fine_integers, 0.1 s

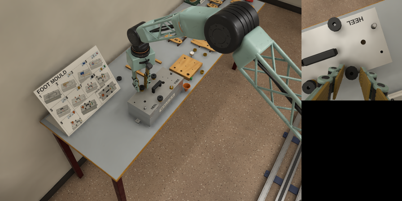R 1006 -169 151, 0 0 -100, 46 89 0, 39. Base. Camera 428 548 1187, 36 -50 -79, -81 -59 1
100580,-16906,15129,-7389,-30505,10,3914,0,0,0

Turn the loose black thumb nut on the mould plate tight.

100566,-16931,15156,-7357,-30515,10,2017,2,2,1
